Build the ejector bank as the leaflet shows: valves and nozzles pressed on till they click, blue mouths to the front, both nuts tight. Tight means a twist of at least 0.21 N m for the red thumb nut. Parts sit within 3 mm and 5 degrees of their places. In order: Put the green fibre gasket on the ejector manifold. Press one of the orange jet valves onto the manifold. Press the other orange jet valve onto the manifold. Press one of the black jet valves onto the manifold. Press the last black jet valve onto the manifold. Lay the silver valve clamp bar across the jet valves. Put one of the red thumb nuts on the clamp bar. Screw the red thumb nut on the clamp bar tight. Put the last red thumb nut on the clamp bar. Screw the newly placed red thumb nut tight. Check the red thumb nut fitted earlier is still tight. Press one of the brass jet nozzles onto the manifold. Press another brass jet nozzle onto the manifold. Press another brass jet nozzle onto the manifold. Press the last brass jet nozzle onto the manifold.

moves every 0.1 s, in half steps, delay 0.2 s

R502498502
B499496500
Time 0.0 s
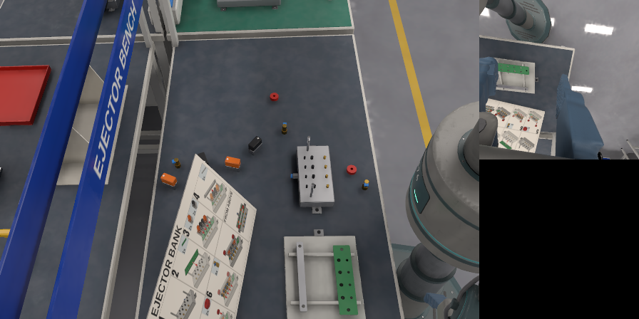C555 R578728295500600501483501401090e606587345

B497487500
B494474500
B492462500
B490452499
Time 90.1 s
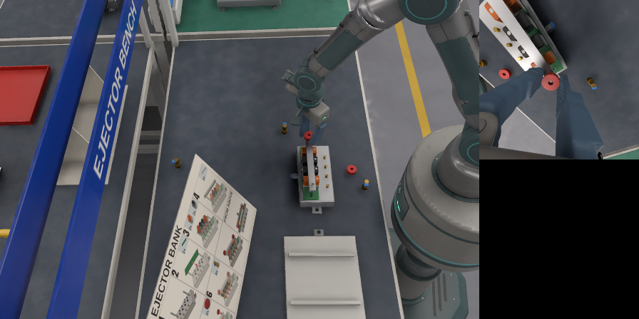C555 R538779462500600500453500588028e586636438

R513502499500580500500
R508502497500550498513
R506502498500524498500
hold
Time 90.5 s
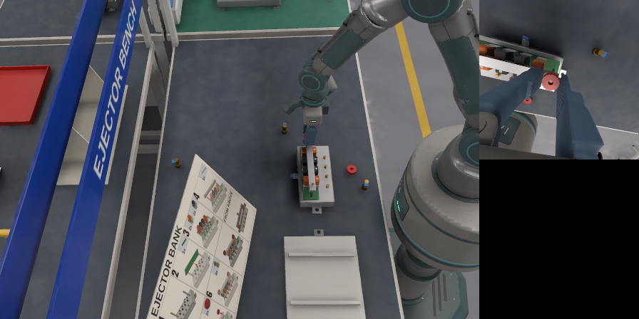C555 R540779462500600500512500599028e587635438

hold
hold
hold
R498498502500480500500
R497498505500456500500
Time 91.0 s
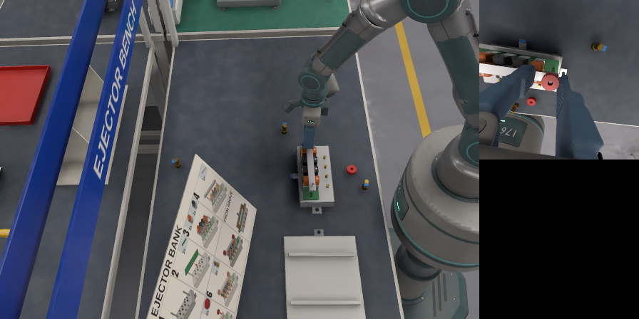C555 R540780462500600500515500599041e587635438

R490496503500426500500
R484496498500400500500
R483498491502386500500
R488498487502384501500
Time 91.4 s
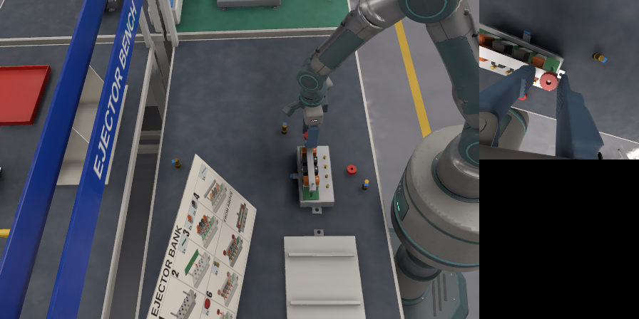C555 R538780463501600500473500596041e585636439

R491496484500384500500
R493496481499384501500
R495498480498384501500
R500498479500384500500
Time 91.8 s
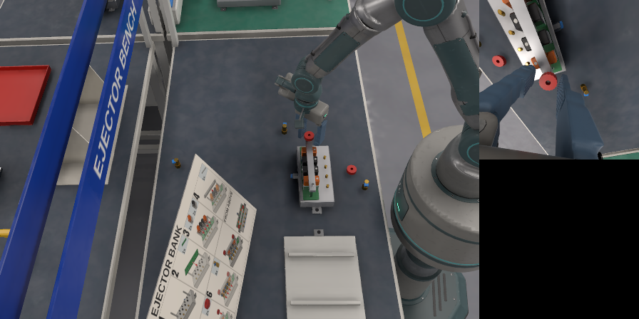C555 R535780460501600501408500540041e584636437

R506498479500386500500
R511498481500386500500
R512498483500384500500
R513498487500384500500
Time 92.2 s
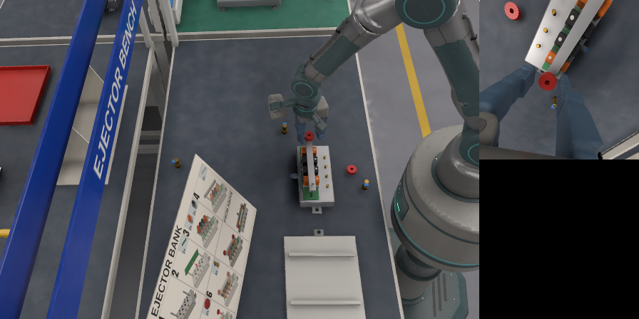C555 R536780456501600500411501455041e584636435

R517498492500384500500
R522498493500384500500
R520498497500386500500
R520498502500386500500
